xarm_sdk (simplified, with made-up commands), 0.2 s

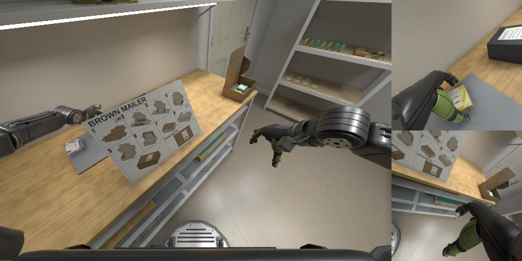R 352 -237 1036, -7 -3 -100, 94 34 -8, 91, tips 15 -6 124, 24 100 126, 6 99 125, -10 40 66, -21 40 59. L 621 509 902, 16 -15 -97, -89 -45 -8, 80, tips 15 0 125, 24 -96 126, 6 -95 125, -10 -41 66, -21 -39 60. Base. Head 0 48. Camera 101 1 1423, 67 0 -74, 0 -100 0
right.set_servo_cartesian([352.0, -236.8, 1036.2, -175.4, 0.4, 109.9])
right.set_gripper_position(806)
right.move_thumb(15.1, -6.4, 124.4)
right.move_index(23.5, 99.8, 125.6)
right.move_middle(6.0, 99.5, 125.0)
right.move_ring(-10.2, 40.1, 66.3)
right.move_little(-21.2, 39.5, 59.2)
left.set_servo_cartesian([620.7, 509.3, 902.0, -175.4, -12.1, -64.1])
left.set_gripper_position(710)
left.move_thumb(15.1, -0.1, 125.4)
left.move_index(23.9, -95.8, 125.6)
left.move_middle(6.2, -94.8, 125.4)
left.move_ring(-9.9, -40.6, 65.6)
left.move_little(-21.4, -39.0, 59.5)
base.move(0.0, 0.0, 0.0)
head.move(-0.1, 47.9)

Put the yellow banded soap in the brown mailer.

right.set_servo_cartesian([351.8, -236.8, 1035.1, -175.3, 0.3, 109.9])
right.set_gripper_position(802)
right.move_thumb(15.1, -6.3, 124.5)
right.move_index(23.4, 99.5, 125.1)
right.move_middle(5.9, 99.7, 125.0)
right.move_ring(-10.3, 39.9, 66.1)
right.move_little(-20.9, 39.6, 59.3)
left.set_servo_cartesian([620.8, 509.0, 888.5, -175.5, -12.0, -64.0])
left.set_gripper_position(752)
left.move_thumb(15.0, 2.8, 124.4)
left.move_index(23.8, -97.5, 125.1)
left.move_middle(6.3, -96.5, 125.4)
left.move_ring(-9.9, -41.0, 65.3)
left.move_little(-21.1, -38.8, 59.7)
base.move(0.0, -0.1, 0.0)
